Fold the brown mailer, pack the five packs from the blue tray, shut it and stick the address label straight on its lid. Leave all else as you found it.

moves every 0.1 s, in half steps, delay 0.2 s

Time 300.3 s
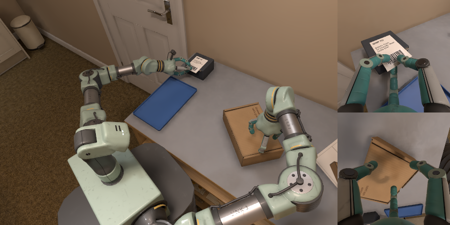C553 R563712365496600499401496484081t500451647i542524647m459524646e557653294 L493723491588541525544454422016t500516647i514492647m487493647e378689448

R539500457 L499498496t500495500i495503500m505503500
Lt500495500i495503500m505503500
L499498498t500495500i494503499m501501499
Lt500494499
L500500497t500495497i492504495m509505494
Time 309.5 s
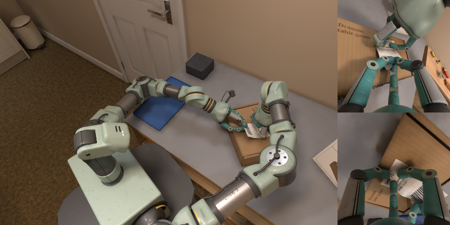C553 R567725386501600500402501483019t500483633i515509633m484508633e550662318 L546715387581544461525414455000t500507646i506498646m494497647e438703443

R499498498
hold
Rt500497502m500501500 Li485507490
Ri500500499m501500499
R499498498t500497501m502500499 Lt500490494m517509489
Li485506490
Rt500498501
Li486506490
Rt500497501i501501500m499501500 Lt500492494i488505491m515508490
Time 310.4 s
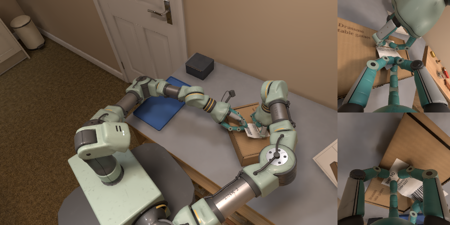C553 R567725387500600500401500483021t500481634i516509633m485509633e550662318 L546715387581544461525414455000t500507646i506498646m494497647e438703443

Rt500497500 Lt500498497i495501497m506503496
Lt500503500i502497501m499499500
Lt500504500i503496501m497498500
Rt500501500 Lt500505501i504495501m496497501
Rt500501500 Lt500505500i505496500m496497500
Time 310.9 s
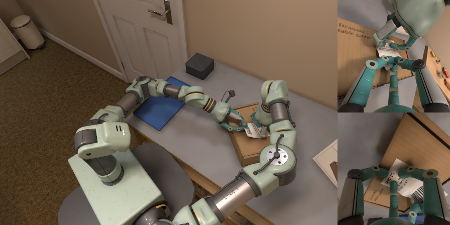C553 R567725387500600500402500483024t500478633i517510633m484510633e550662318 L546715387581544461525414455002t500510645i508496646m493496647e438703443

Rt500502499 Lt500509500i509494500m490494500
Lt500516500i515491500m481489499
Lt500516501i515491501m478488499
Lt500511501m480490498
Lm485493499
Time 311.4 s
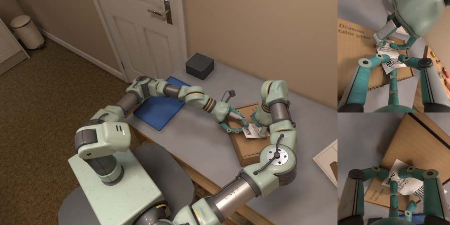C553 R567725387500600500401500483023t500480633i516510633m484510633e550662318 L546715387581544461525414455036t500527646i521487646m478486646e438703443

Lt500501500i502499500
Lm497499500
Lm501501500
Lt500499500i499501500m503502501
Lm505503501
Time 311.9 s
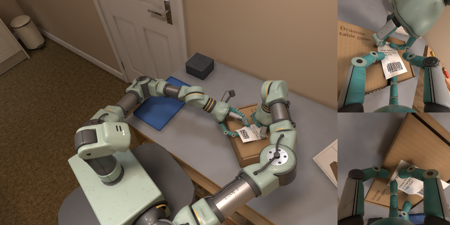C553 R567725387500600500401500483023t500480633i516510633m484510633e550662318 L546715387581544461525414455053t500531646i527484647m465480645e438703443

Lm506504501
Lm507504501
Lm506503501
Lm506502500
Lm505501500
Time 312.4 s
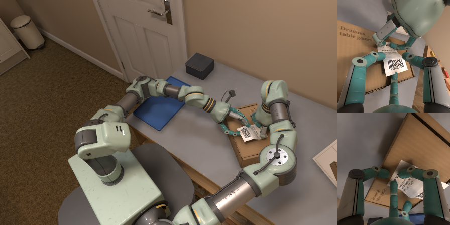C553 R567725387500600500401500483023t500480633i516510633m484510633e550662318 L546715387581544461525414455045t500530646i526485647m472485647e438703443

hold
hold
hold
Lm500499500
Lm499499500
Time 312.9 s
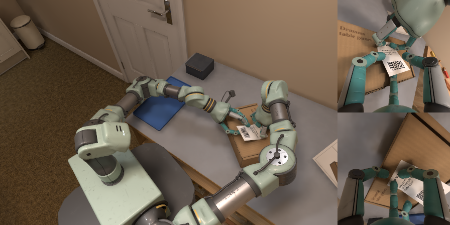C553 R567725387500600500401500483023t500480633i516510633m484510633e550662318 L546715387581544461525414455043t500530646i526485647m476486647e438703443

Lm498499500
L480482517499500508500
L456462541497500518500
R496488495 L447448578495500528500
R495478494498500501500 L455448602494500534500
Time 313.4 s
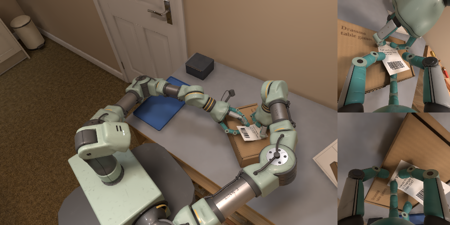C553 R567725387500600500402500483023t500480633i516510633m484510633e550662318 L544713389579547461528415455044t500530646i526485647m474485647e436700445

R470474489 L468452618494500531500
R435480484 L475454623495500525500
R428496482 L477456626
R447510487 L477456626
R475522492 L481466599
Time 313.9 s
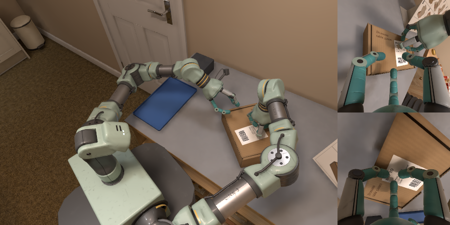C553 R560722385500600499402500483023t500480633i516510633m484510633e551659315 L537705413569560460544421458044t500530646i526485647m474485647e429686450

R492530496 L489478559
R499526496
R500516497
Rm499500500
R499510496500500500500
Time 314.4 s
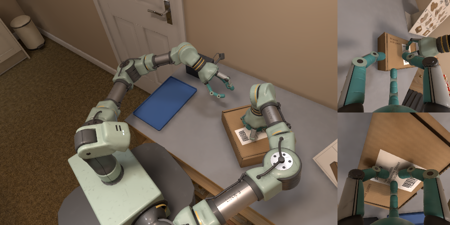C553 R557725385500600500401500483022t500481632i516510632m484510632e552661314 L534700426569560459545421459044t500530646i526485647m474485647e426683451

hold
Rt500499502i501500501m499500501
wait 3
Rt500499503m498500502
R500494497i502499502
R499476496
R474468491
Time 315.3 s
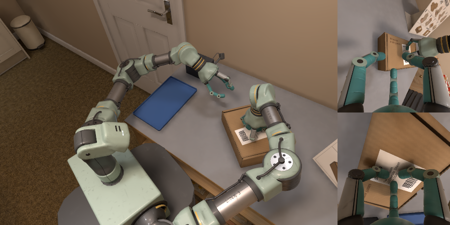C553 R557725385500600500401500483022t500481632i516510632m484510632e552661314 L534700426569560459545421459044t500530646i526485647m474485647e426683451

R438470484i499500500m500500499
R429488484t500500499i499501499m501500499
R449506488
R478522492
R495532497t500500499
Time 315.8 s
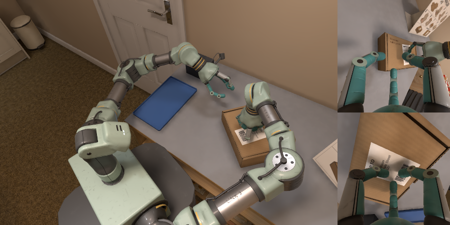C553 R549722383500600500402500483024t500480634i517510633m483510633e552659312 L534700426569560459545421459044t500530646i526485647m474485647e426683451

R500526497
R499516498
R497508497
hold
hold
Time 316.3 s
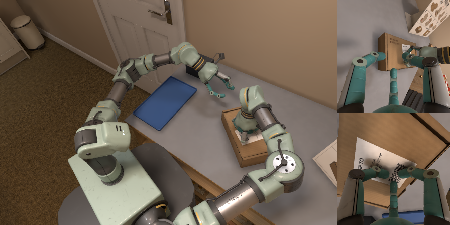C553 R547726383500600500401500483023t500481632i517510632m483509632e552661312 L534700426569560459545421458044t500530646i526485647m474485647e426683451

Rt500500502
Rm500501501
hold
Ri500500501
Rt500499502
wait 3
Rt500499503
Ri500500501 L500498497
Rt500498503m499501501
hold
hold
R497490497t500491503i505503501m494504501
R496474495t500484504i511506501m488507501 L500498497
R498472494500494500500t500482503i511506500m488507500 L500498497
R497476490500490500500t500491500i506503500m494503500
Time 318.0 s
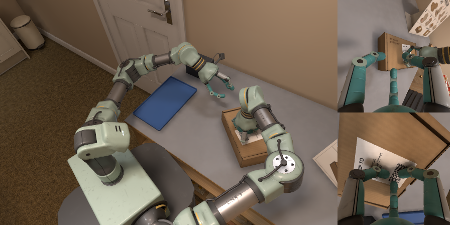C553 R547725383500600500401500483028t500478633i519511633m481512633e552660313 L534701426569560459545421459044t500530646i526485647m474485647e426683451

R494486487500486500500t500501497i502501499m499500499
R494492487500484500500t500505497
R497504490
R498514494
R499526496
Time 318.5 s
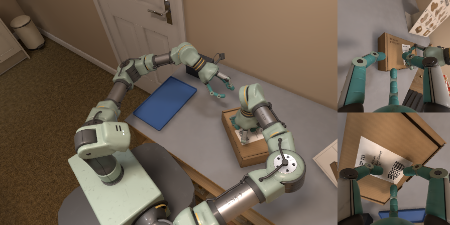C553 R546722381500600500403500475046t500469633i527515633m473516633e552658311 L534701426569560459545421459044t500530646i526485647m474485647e426683451

R500530497
R500524497
hold
Ri496498499m503498499
Rt500503500i492496497m508496497
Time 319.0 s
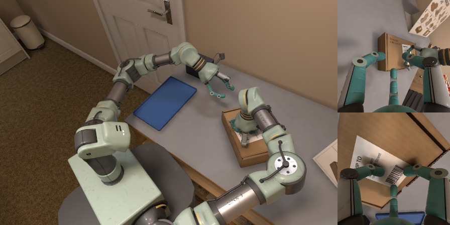C553 R547726381501600500403501474045t500470632i527515632m473515632e553661311 L534701426569560459545421459044t500530646i526485647m474485647e426683451

Rt500506499i488494495m511494495
Rt500506499i491495496m509495496
Rt500497503i506503503m494503503
R493502495
R495484497t500493505
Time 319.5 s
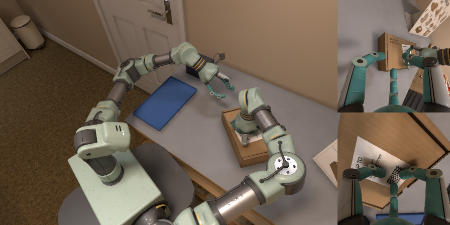C553 R547726381501600500403501474026t500475629i516510628m483510628e553661311 L535701426569560459545421459044t500530646i526485647m474485647e426683451

R500468497500506500500t500493505i506503503
R521468503500538500500t500494504m497502501
R538474508501576502500t500499500i501501500m499501500
R554484512501606502500t500502498
R560492513501618502500t500503498
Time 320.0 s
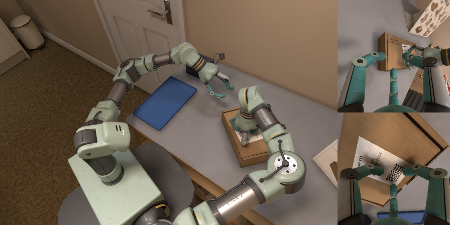C553 R548723382501600500401501484047t500467635i527515633m474515632e553659311 L535701426569560459545421459044t500530646i526485647m474485647e426683451

R561494514502622499500
R558498514502616499500
R542506509502584499500
R522518505500548500500
R507528499
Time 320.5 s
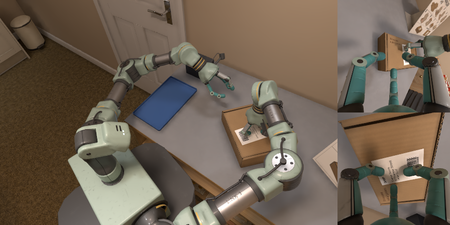C553 R561722385500600500424500564045t500470633i526515632m473516632e552662315 L535701426569560459545421459044t500530646i526485647m474485647e426683451

R500532497
R499524496
R499516496
Rm500499501
Ri500499501m500499502
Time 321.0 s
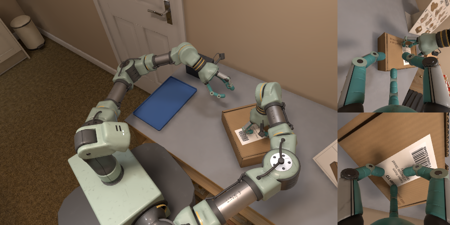C553 R562725385501600500429500571045t500470632i526516632m474516631e552664315 L534700426569560459545421458044t500530646i526485647m474485647e426683451

Rt500500502
hold
R499514496
Rm500499502
Rt500500502
Ri499499501m500499502
R499494496t500495507i508504510m491504511 Lt500509500i508496500m493496500
R498456494t500487512i511506513m488506514 Lt500511500i510495500m490495500
R496422480i514508514m486508515 Lt500510500i509495500
R492404460t500492505i511507508m485508510
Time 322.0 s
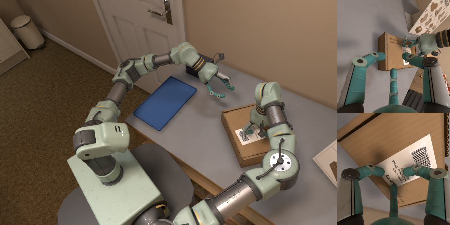C553 R562724386501600500429501571046t500468635i527516636m474515635e551663315 L534701426569560459545421459051t500534646i529483647m471483647e426683451

R486404431t500498501i501501500m498502501
R479426403t500501500i497498497m503498497
R478450386t500501499i496498497m505497496
R477464379
R477470376m501500499
